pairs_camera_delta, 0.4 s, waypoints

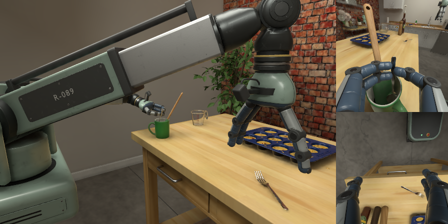R 185 72 448, 2 97 23, -53 -18 83, 126, tips 0 -75 146, 12 74 147, -12 74 147. L -31 10 1220, 76 39 -52, -61 18 -77, 1, tips 0 12 130, 12 -8 130, -12 -6 130. Camera 421, -2 -97 -23

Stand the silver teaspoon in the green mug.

R: position x=+0 y=+0 z=+0 | L: position x=+0 y=+14 z=+3 rotation rx=+0.1 ry=+0.0 rz=+0.1 grip=+3 thumb thumb_x=+0 thumb_y=+2 thumb_z=+0 index index_x=+0 index_y=-2 index_z=+0 middle middle_x=+0 middle_y=-2 middle_z=+1
